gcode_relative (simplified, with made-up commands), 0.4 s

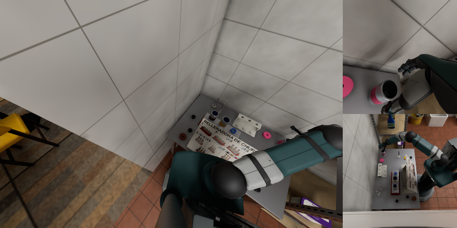R 458 -595 135, 0 1 -100, 54 -84 -1, 85, tips 15 -3 124, 24 97 125, 6 97 125. Base. Camera 5 188 931, 49 12 -86, 24 -97 0

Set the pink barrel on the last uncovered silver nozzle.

G91 G1 X-0.8 Y-1.1 Z-1.1 A-0.3 B0.1 C0.0 S84.8
